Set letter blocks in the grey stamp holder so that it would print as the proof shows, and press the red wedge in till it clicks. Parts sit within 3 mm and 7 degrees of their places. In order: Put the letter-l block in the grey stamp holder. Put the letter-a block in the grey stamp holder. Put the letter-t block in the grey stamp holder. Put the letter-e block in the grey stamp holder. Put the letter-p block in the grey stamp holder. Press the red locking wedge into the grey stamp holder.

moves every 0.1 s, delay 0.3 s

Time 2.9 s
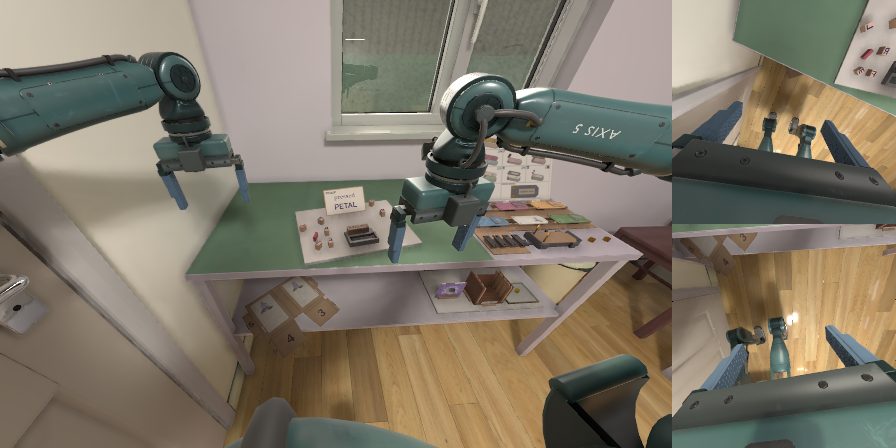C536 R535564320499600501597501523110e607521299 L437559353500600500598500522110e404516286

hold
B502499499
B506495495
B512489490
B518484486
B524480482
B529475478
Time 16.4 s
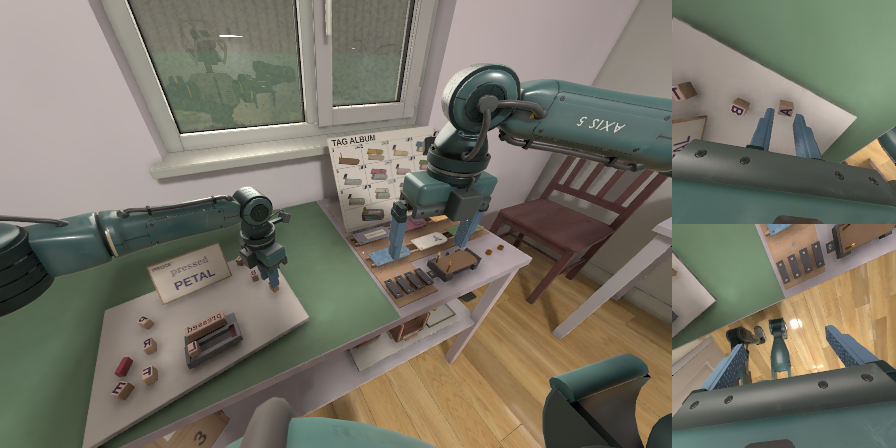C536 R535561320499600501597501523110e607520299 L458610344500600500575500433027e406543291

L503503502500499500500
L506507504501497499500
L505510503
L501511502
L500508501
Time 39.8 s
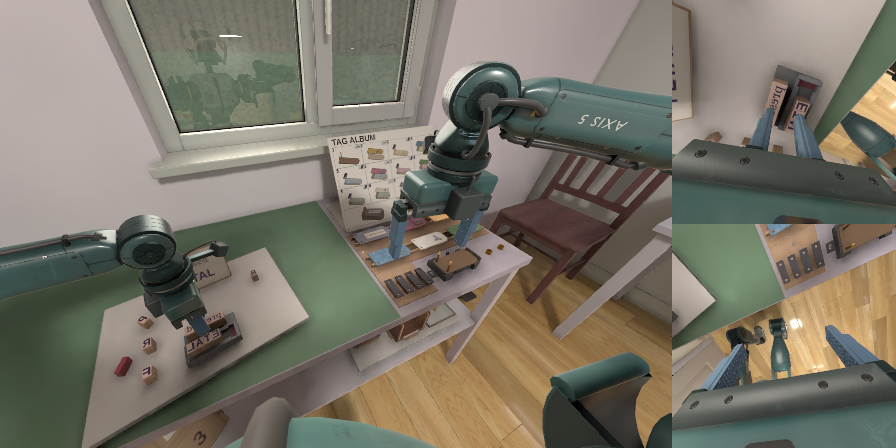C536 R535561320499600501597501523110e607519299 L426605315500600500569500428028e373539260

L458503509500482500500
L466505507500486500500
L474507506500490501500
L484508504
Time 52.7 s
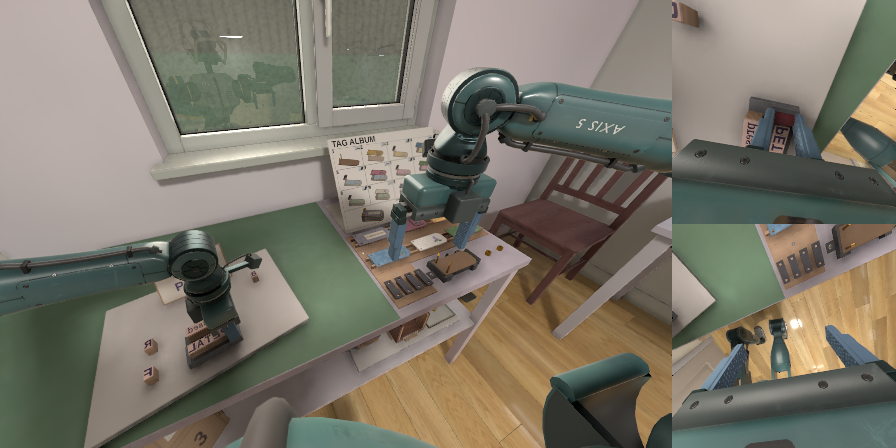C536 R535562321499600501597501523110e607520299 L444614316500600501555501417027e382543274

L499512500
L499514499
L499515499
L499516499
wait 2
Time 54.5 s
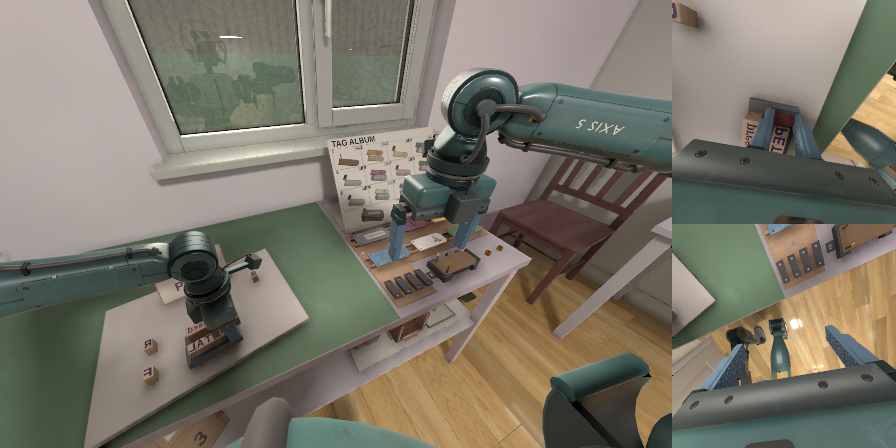C536 R535562320499600501597501522110e607520299 L444614315500600501555501417027e382544273

hold
hold
hold
L500500500
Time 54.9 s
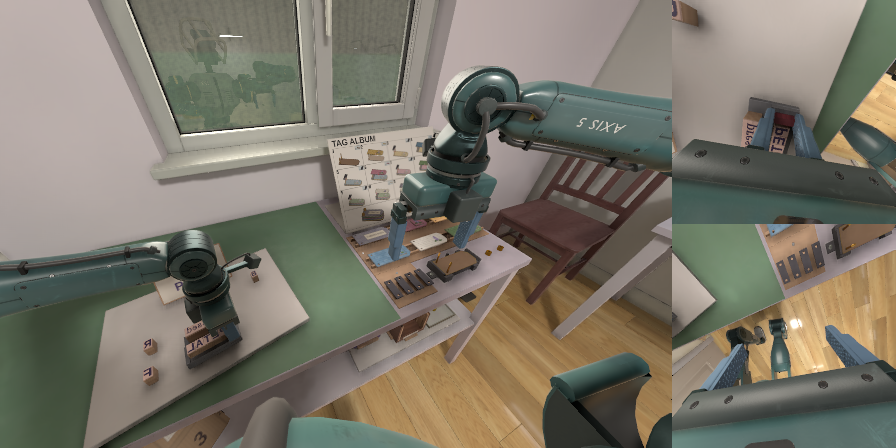C536 R535562320499600501597501522110e607520299 L444614315501600501555500417027e382544273

L500502500500500501510e501496502
L500502499500500501505
hold
hold
L500501500
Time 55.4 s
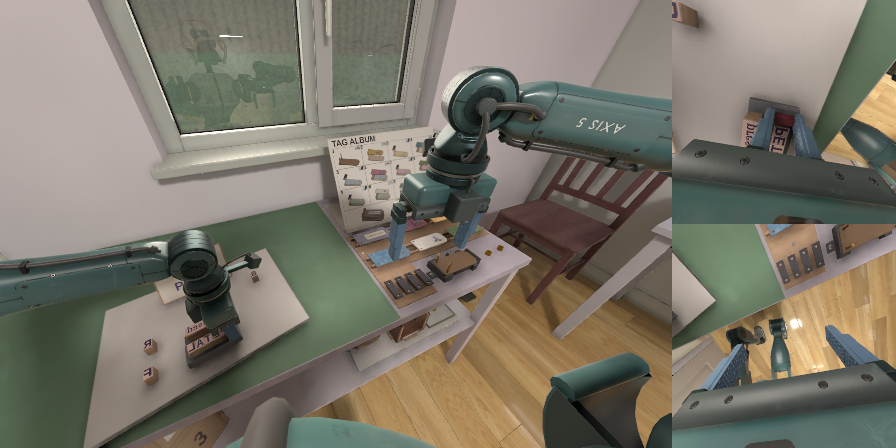C536 R535561320499600501597501522110e607520299 L444613315500600501555501417032e382542274

hold
hold
L500493500
L500483500
L498470498
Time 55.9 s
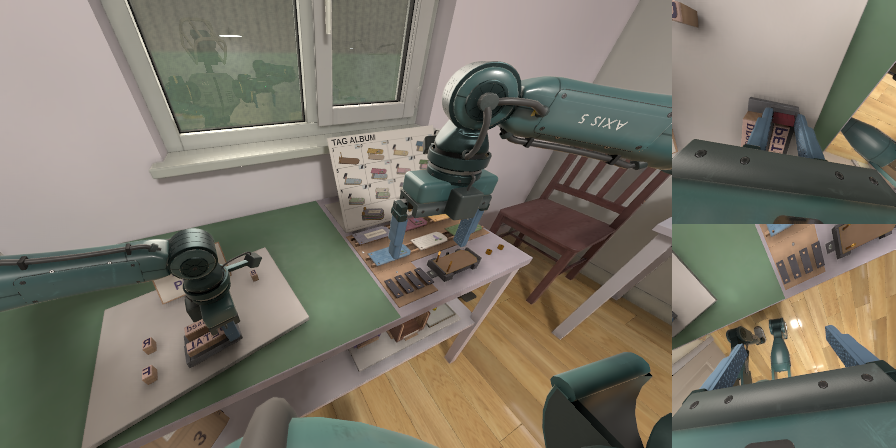C536 R535561320499600501597501523110e607519299 L444613315500600501555501417032e383542274

L496461495499500500513
L491459487
L485462480
L483471477
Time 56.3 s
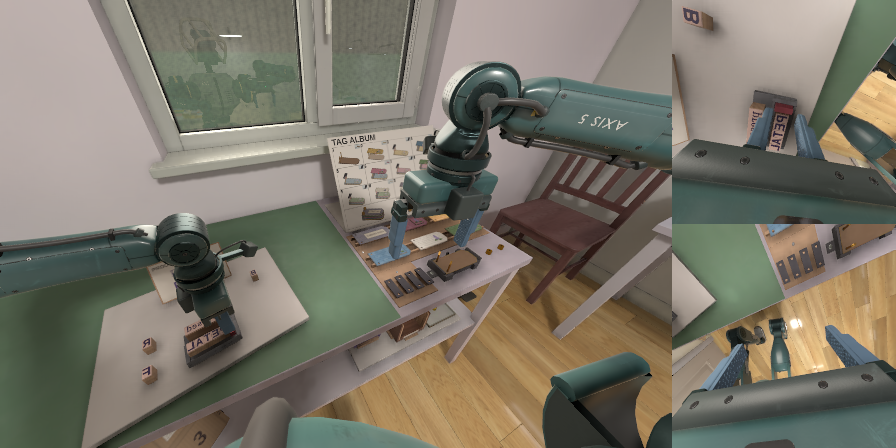C536 R535561320499600501597501523110e607519299 L443599314500600500555500417032e381536272

L484480479
L488488485500500500500e490493482
L493493490
L497497495
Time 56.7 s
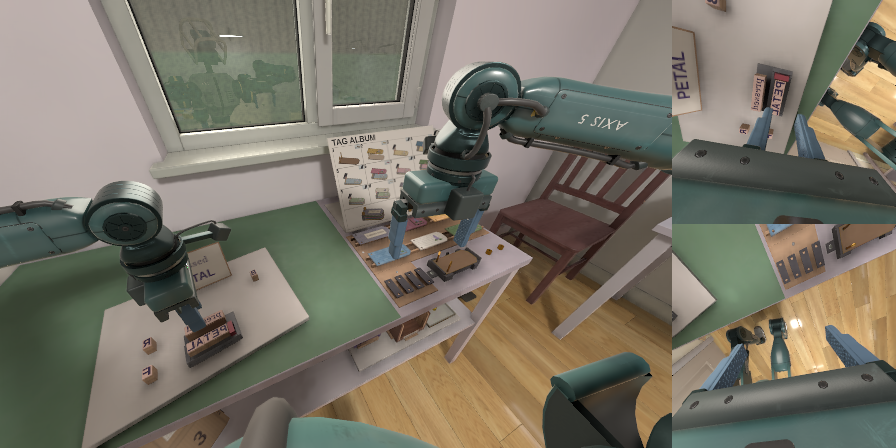C536 R535561320499600500597501523110e607519299 L436588305500600500555500417041e374532261

hold
hold
hold
hold
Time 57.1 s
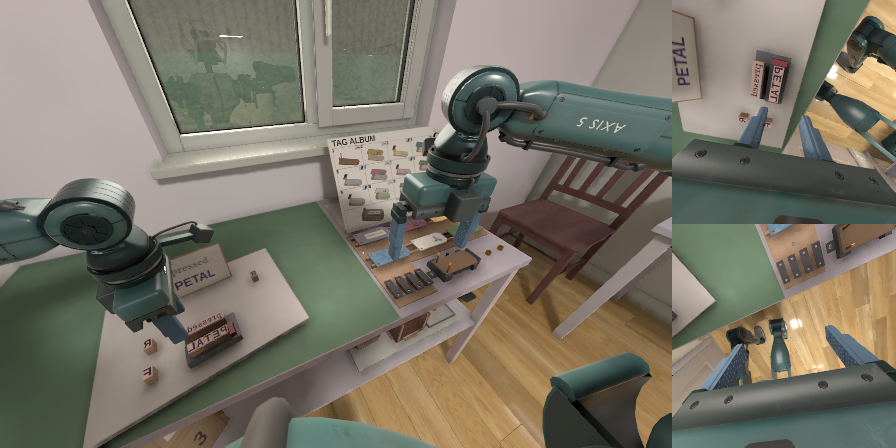C536 R535562320499600500597501523110e607520299 L434587303500600501555500417045e373531258

hold
hold
hold
hold
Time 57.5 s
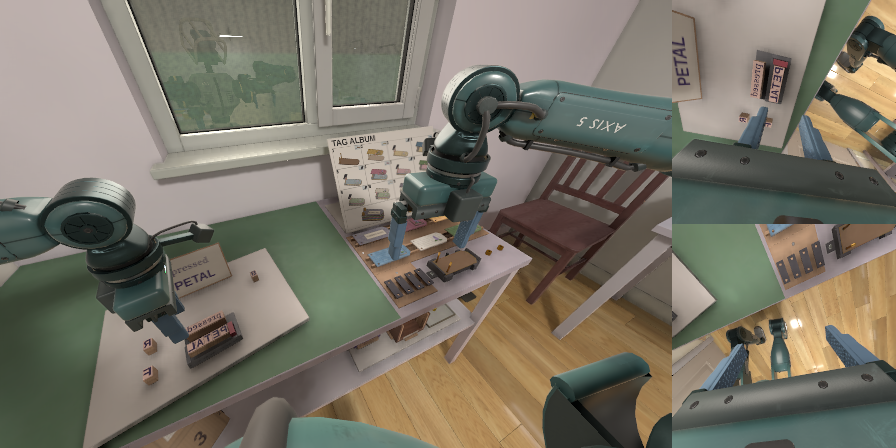C536 R535562320499600501597501522110e607520299 L434587303500600500555500417045e373531258

hold
hold
hold
hold
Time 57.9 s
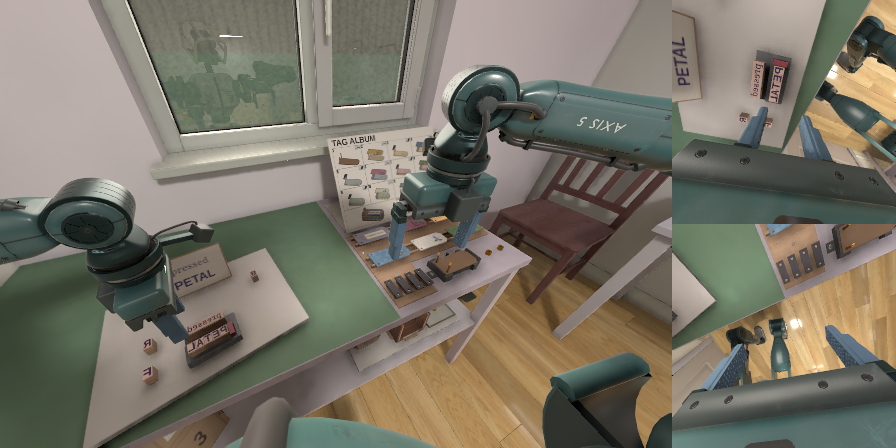C536 R535562320499600501597501522110e607520299 L434587303500600500555500417045e373531258

done
